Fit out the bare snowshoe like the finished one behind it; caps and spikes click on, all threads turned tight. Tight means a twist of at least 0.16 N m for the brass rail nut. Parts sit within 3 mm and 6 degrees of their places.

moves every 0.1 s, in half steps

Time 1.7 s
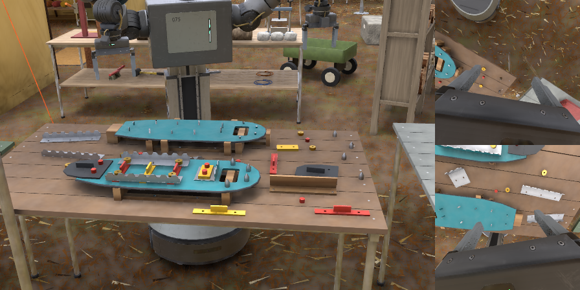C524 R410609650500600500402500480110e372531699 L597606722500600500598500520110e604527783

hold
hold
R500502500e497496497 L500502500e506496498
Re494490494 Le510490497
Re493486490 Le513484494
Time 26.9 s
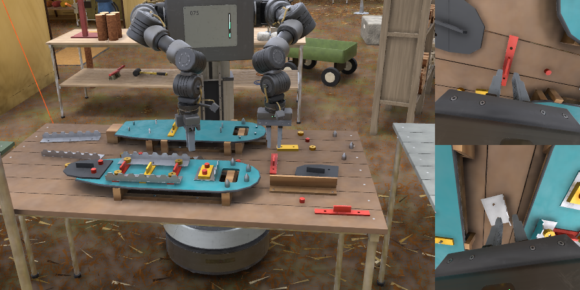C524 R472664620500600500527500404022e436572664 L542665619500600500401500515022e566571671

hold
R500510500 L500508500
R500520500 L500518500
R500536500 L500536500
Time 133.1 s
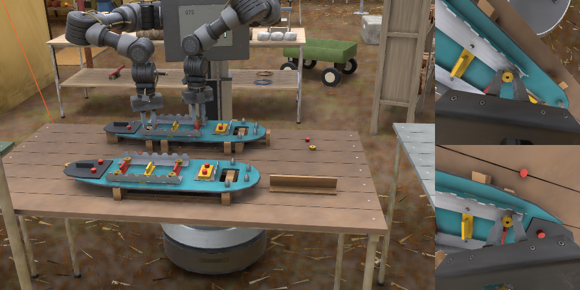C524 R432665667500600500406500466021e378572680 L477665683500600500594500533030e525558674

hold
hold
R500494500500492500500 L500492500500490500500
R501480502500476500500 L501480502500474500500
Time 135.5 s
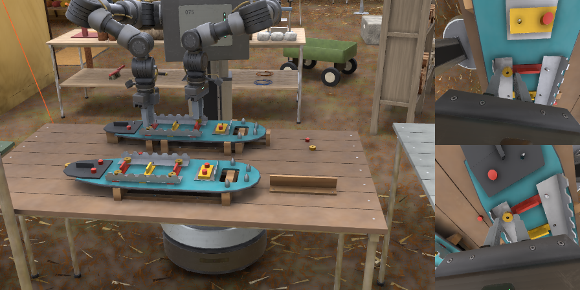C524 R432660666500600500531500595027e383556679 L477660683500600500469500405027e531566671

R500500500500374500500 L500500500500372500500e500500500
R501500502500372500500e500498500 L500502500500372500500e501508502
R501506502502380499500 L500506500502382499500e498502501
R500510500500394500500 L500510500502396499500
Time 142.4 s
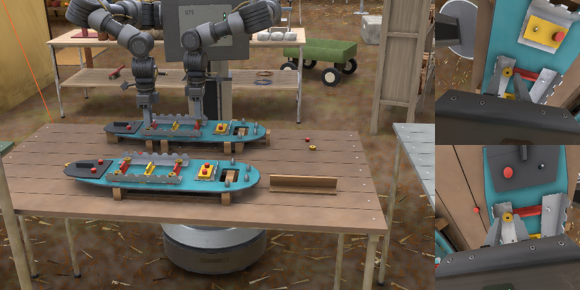C524 R432660666500600500499500600027e382557679 L477660682500600500501500400027e531566671

R500502500500374500500 L500502500500374500500e498498501
R501508502502388499500 L501508502500388500500
R501514502502404499500e497518497 L500514500500404500500
R500522500500426500500e494530495 L500522500500426500500
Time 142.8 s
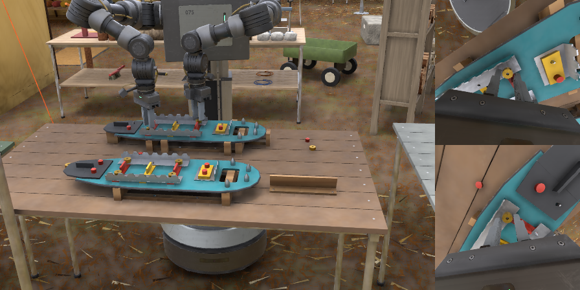C524 R432662667500600501432500573027e383557679 L477662683500600500568500427027e531568670

R500526500500448500473e496526495 L500524500500448500473
R499518498500472500500e505510496 L500518500500472500500
Re504504499
hold
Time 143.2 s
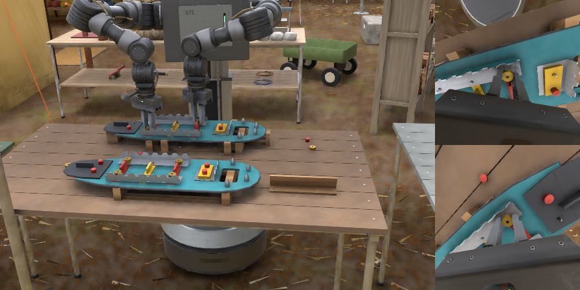C524 R432665667500600500420500560021e383560679 L477665683500600500580500440021e531572670

R500502500500508500500 L500502500500508500500
R500502500500550500500 L500502500500550500500
R500504500500596500500 L500504500500596500500e494480502
R500504500500622500500 L500504500500622500500
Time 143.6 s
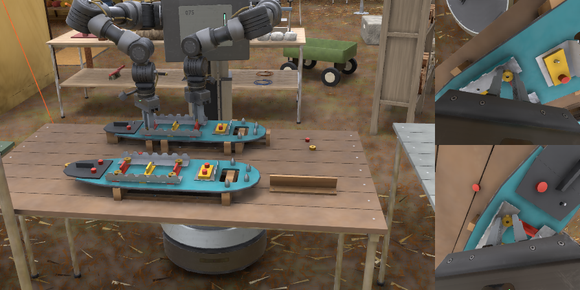C524 R432665667500600500451500587021e382561679 L477665683500600500549500413021e530571670

R500504500500630500500 L500504500500630500500
R500504500500630500500e497514499 L500504500500630500500e488476508
R500504500500630500500 L500504500500632500500
R500504500500632500500 L500504500500632500500
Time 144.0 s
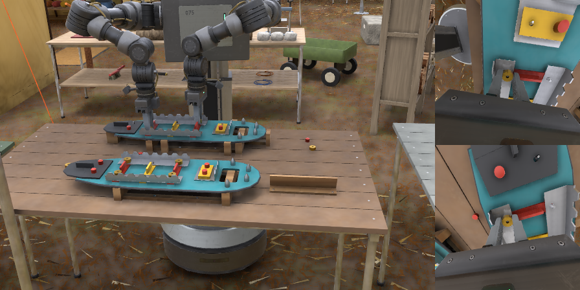C524 R432665667500600500535500594021e381564679 L477665683500600500465500406021e529565671

R500504500500632500500 L502504499500632500500e487476506
R500504500500632500500 L502504499500632500500
R500504500500630500500 L502504499500630500500e484472509
R500504500500632500500e496514501 L500504500500630500500
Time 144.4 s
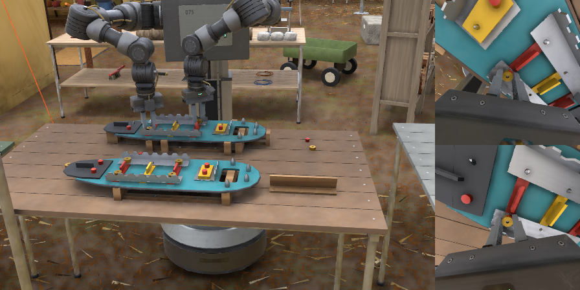C524 R432665667500600500595500532021e379567679 L477665683500600500405500468021e526560673

R500504500500630500500 L500504500500630500500
R500504500500630500500 L500504500500630500500e491492505
R500504500500632500500 L500504500500630500500
R500504500500632500500e498512501 L499504498500632500500e499504498
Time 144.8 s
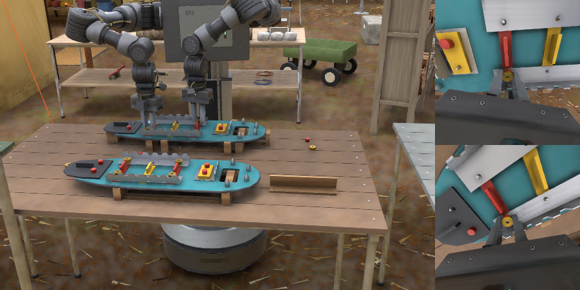C524 R432665667500600500584500446021e378570679 L477665683500600500415500553021e524557674

R500504500500630500500 L499504498500630500500
R500504500500630500500 L500504500500630500500e501506497
R500504500500630500500e498508501 L500504500500630500500e501508497
R500504500500632500500e506494498 L500504500500632500500
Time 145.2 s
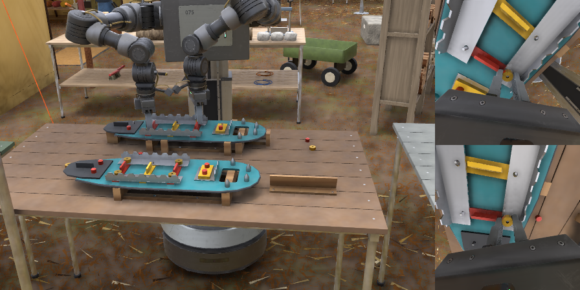C524 R432665667500600500512500401021e378571679 L477665683500600500488500599021e525557674

R500504500500632500500e502494499 L500504500500630500500e498502501
R500504500500630500500 L500504500500628500500
R500504500500632500500 L498504501500630500500e503510497
R500504500499632498500 L498504501500632500500
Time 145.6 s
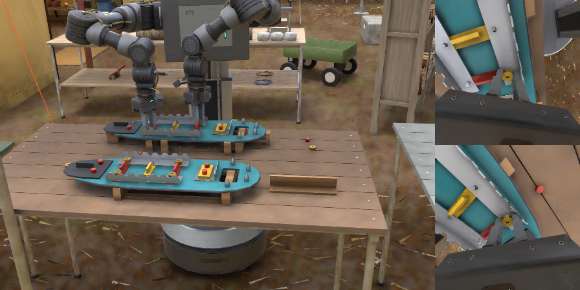C524 R432665667500600500431500428021e378571679 L477665683500600499569500573021e524557674

R500504500500622500500e497510499 L498504501502622499500e503510497
R500504500500580500500 L500504500502580499500
R500504500500536500500 L500504500502536499500e505512496
hold
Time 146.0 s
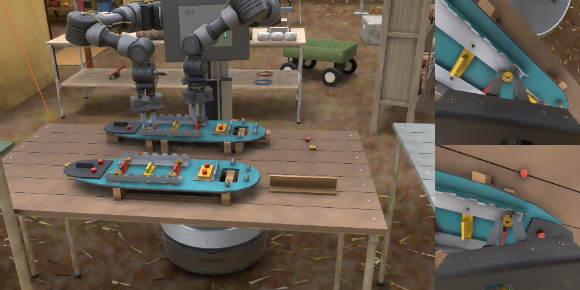C524 R432665667500600500406500466021e378573680 L477665683500600500594500534021e525558674

hold
hold
R500504500500500500510 L500504500500500500510
R500504500500500500506 L500504500500500500506
hold
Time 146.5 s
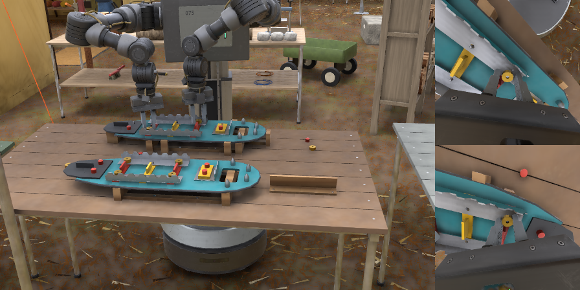C524 R432665667500600500406500466027e378573680 L477665683500600500594500533029e525558674

R500504500500502500500 L500502500
R500494500500492500500e502484499 L500492500500492500500
R501480502500476500500e508460499 L501480502500476500500
R501472502500454500500e503456501 L501472502500454500500
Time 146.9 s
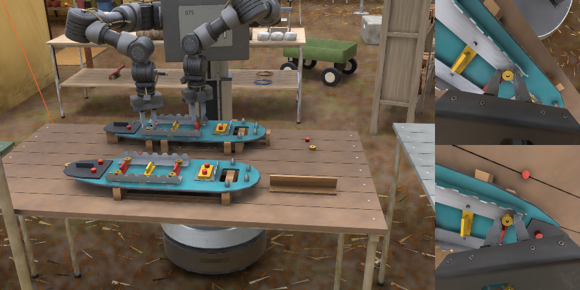C524 R432663667500600500410500456027e378570679 L477663683500600500590500543027e525557674

R501474502500432500500e505466503 L501476502501432502500
R500482500500412500500e499478503 L500484500500410500500
R499492498500392500500e504482501 L500494500500392500500
R499496498500378500500 L499496498500378500500
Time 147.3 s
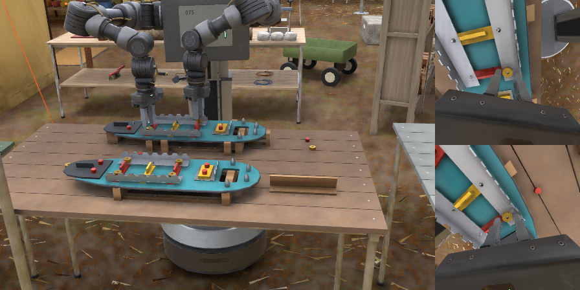C524 R432660666500600500455500411027e379564680 L477660683500600500546500589027e528558673

R500500500500374500500 L500500500500374500500
R503500501500372500500 L501500502500372500500
R503500501500372500500 L501500502500372500500
R500500500500372500500 L500500500500372500500
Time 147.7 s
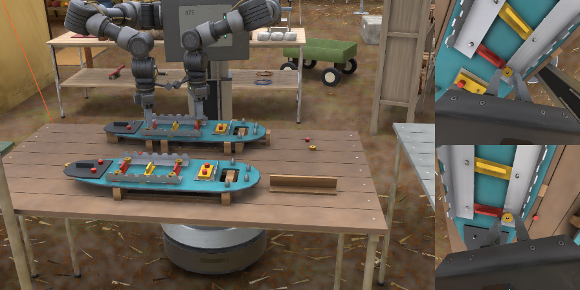C524 R432660667500600500539500408027e379563680 L477660683500600500461500592027e530564671

R500498500500372500500 L499500498500372500500e507520496
R500500500500372500500 L500500500500372500500e498500501
R500500500500374500500 L500500500499374498500e496494501
R500500500500372500500 L501500502499372498500e496498501
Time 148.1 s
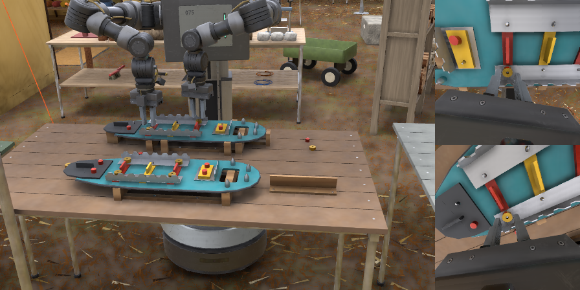C524 R432660667500600500596500472027e380561680 L477660683500600500404500528027e531565671

R500500500500372500500 L500500500500372500500e500498500
R500498500500374500500 L500500500500372500500
R500500500500374500500 L500500500500374500500e498500501
R500500500500372500500 L501500502500372500500e500498500
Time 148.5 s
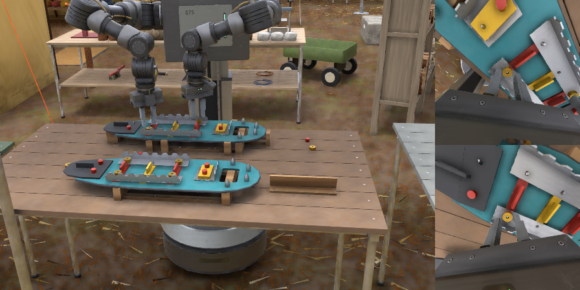C524 R432660666500600500583500556027e381559680 L477660683500600500417500444027e531566671

R500500500500372500500 L500498500500374500500e502502499
R501498502500372500500 L500500500500372500500e500500500
R501500502500372500500 L500502500500372500500e498496501
R500500500500374500500 L500500500500372500500
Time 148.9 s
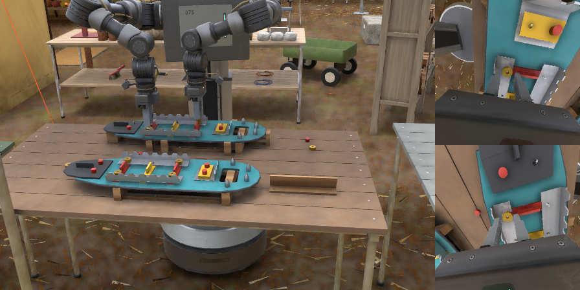C524 R432660667500600500509500600027e383556679 L477660683500600500491500400027e531565671

R500502500502374499500 L500500500500374500500e500500500
R500506500502380499500 L500506500500380500500e498498501
R500510500500396500500 L500512500500396500500
R500518500500416500500 L500518500502416499500
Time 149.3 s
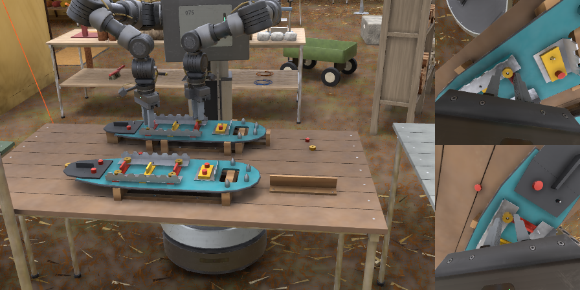C524 R432662667500600500437500578027e384555679 L477662683500600500563500423027e530567671

R500524500500436500500 L500524500500436500500
R500522500500460500473 L503522501500460500473
R500512500 L501512502500482500500
R500504500500496500500 L500502500
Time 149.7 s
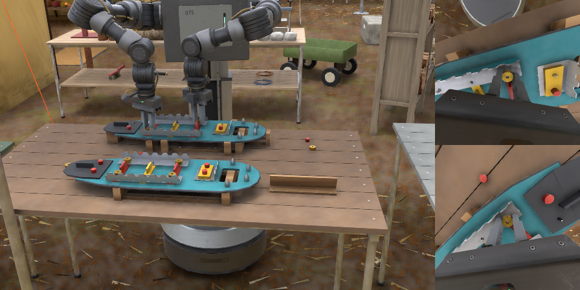C524 R432665666500600500420500560022e385557678 L477665683500600500580500440022e531572670

hold
hold
hold
R501500502500524500500e482526502 L500500500500526500500
R501500502500570500500 L500500500500570500500e496480501
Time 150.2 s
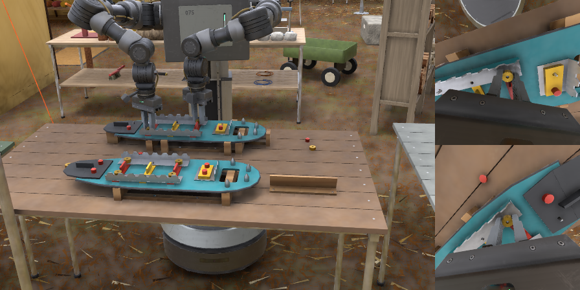C524 R432665667500600500423500564022e384559678 L477665683500600500577500436021e531571670

R500502500499606498500 L500502500500606500500
R500502500500622500500 L500502500500620500500
R500502500500622500500 L500502500500622500500e487474506
R502502499500624500500 L500502500500622500500
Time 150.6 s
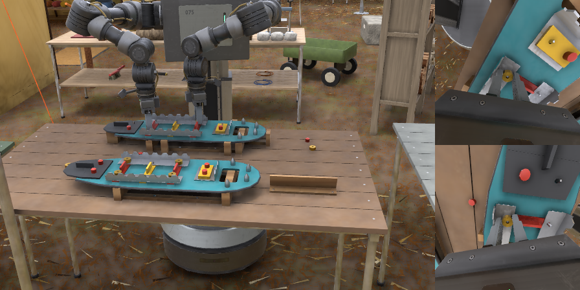C524 R432665667500600500489500599022e381564679 L477665683500600500511500401021e529567671

R502502499500624500500 L500502500500624500500
R502502499500622500500e496512499 L500502500500624500500e488472508
R502502499500622500500 L500502500500622500500
R500502500500622500500 L500502500500622500500
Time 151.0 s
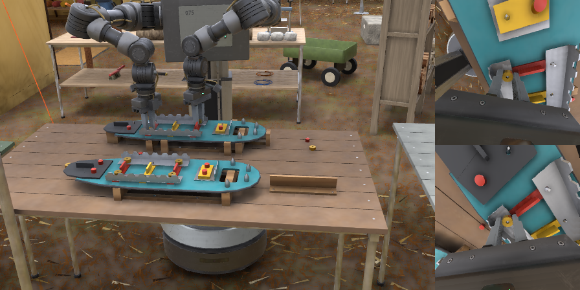C524 R432665667500600501568500574022e380566679 L477665683500600500432500426021e526561673

R500502500498622501500 L500502500500622500500e484474509
R500502500498622501500e500504500 L500502500501622502500
R500502500500622500500 L500502500500622500500e498496501
R500502500500624500500 L500502500500624500500
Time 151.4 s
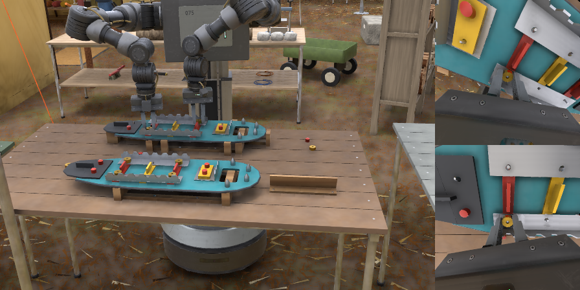C524 R432665667500600500600500499022e379568679 L477665683500600500400500501021e524557674

R500502500500624500500e498508501 L500502500500624500500e501506497
R500502500500622500500 L500502500500622500500
R500504500500624500500 L500502500500624500500e500502500
R500504500500624500500 L500502500500622500500e500504500
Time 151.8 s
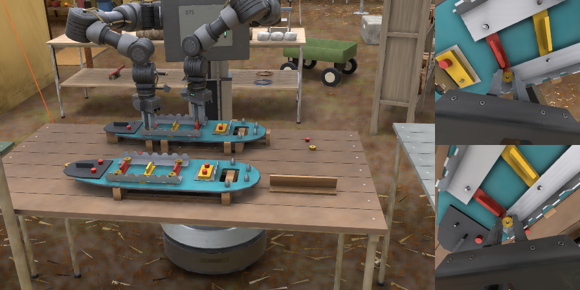C524 R432665667500600500565500424022e378570679 L477665683500600500435500576021e524557674

R500504500500622500500 L500502500500622500500
R500504500500622500500e496512501 L500502500500624500500e503508497
R500504500500622500500e502504499 L500502500500624500500
R500504500500624500500e500500500 L500502500502624499500e503508497
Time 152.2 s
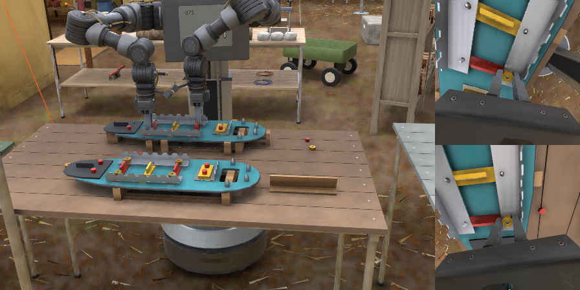C524 R432665667500600500487500401022e378572679 L477665683500600499513501599021e524557674

R500502500500626500500 L500502500502624499500
R500502500500624500500e504490499 L500502500500624500500e496498501
R500502500500602500500 L496502501501602502500e503510497
R500502500500554500500 L498502501500556500500
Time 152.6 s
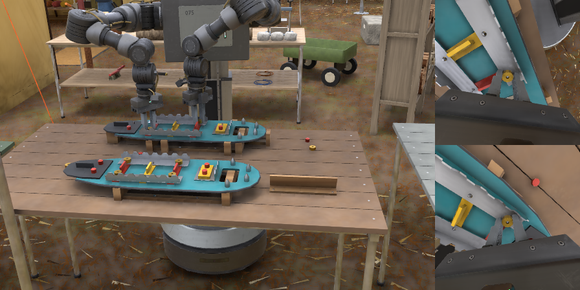C524 R432665667500600500420500440022e379570679 L477665683500600500580500560022e524558674

R500502500500518500500
hold
hold
R500502500500526500500 L499502498500526500500
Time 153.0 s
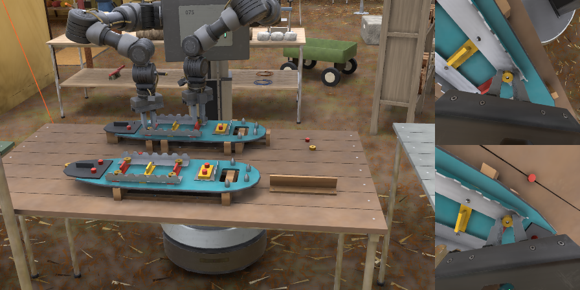C524 R432666667500600500416500446022e379571679 L477665683500600500584500554022e525558674

R500502500500546500500e500502500 L499502498500546500500
R500502500500540500500 L499502498500538500500
L500502500500518500500
hold
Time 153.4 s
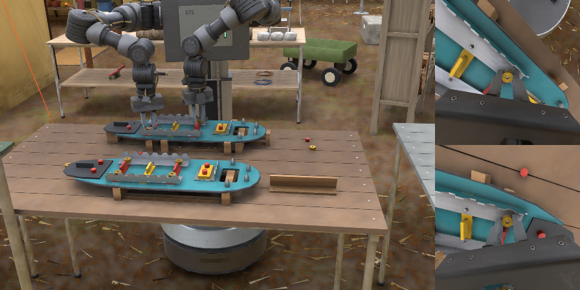C524 R432666667500600500406500466022e379571679 L477666683500600500594500534021e524557674

R499500498500502500500
hold
hold
R499500498500500500510 L500502500500500500510
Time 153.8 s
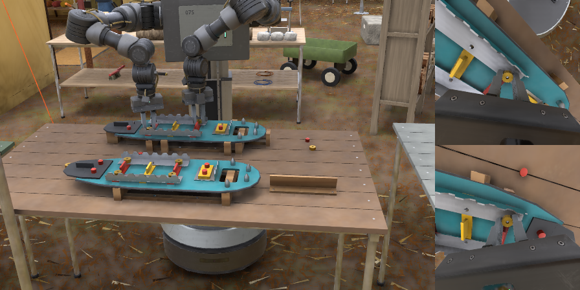C524 R432666667500600500406500467022e378571679 L477666683500600500594500533021e524557674

R499500498500500500506 L500502500500500500506
hold
L499500498
R502494499 L500492500
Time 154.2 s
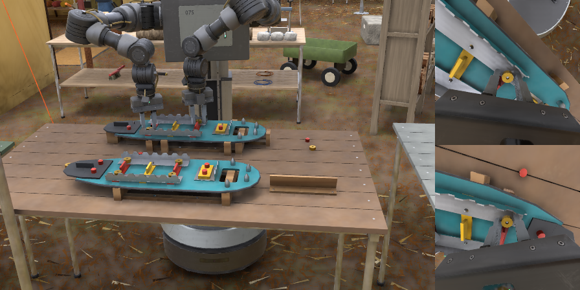C524 R431666666500600500406500467028e378571679 L477666683500600500594500533031e524557674

R503480501 L500478500
R495458497500494500500 L508456498500494500500
R485434492500484500500e486438515 L521434493500486500500
R466432479500464500510e478424524 L550432484500468500511
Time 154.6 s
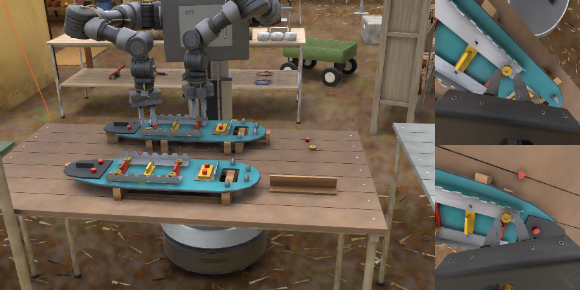C524 R430658666500600500407500462028e377565681 L478658682500600500593500537027e527551675

R445448465500440500500e467442529 L585448471500446500500
R429472453500422500500e458466532 L613472460500428500500
R423490449500416500500 L624492454500420500500
R423498449500416500500 L624500454500418500500
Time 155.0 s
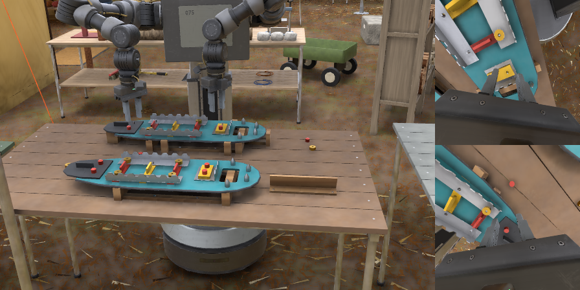C524 R418651658500600500435500424038e370556687 L498651675500600500568500573038e549546673

R423500449500414500500 L625500456500418500500
R422500451500414500500 L625500458500418500500
R422500451499414503500e490490509 L625500458502420499500e614504522
R424500451498416501500e490498507 L625500456502420499500
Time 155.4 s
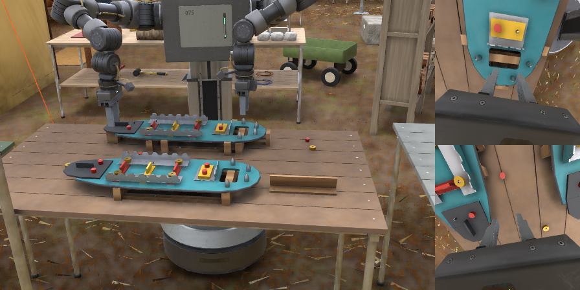C524 R402651648500600501488501401038e366556690 L523651666499600500518500598038e574548675

R423500449498414501500e491506505 L624500454499420498500
R421500450500414500500e494518500 L624500454499420498500
R421500450500414500500e501514496 L622500455499420498500
R424500451498414501500e506516492 L625500456500420500500e592532540
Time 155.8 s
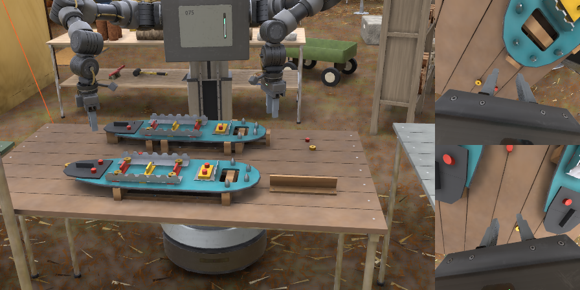C524 R386651638501600501544500410038e365558690 L548651657500600500463500593038e594549682

R424500451498414501500e513516488 L625502458500418500500e584538540
R425506450498414501500e522524478 L623508459500420500500
R425518450499418503500e531536471 L615518459499426498500
R435542460499430503500e529550472 L592538466499440498500
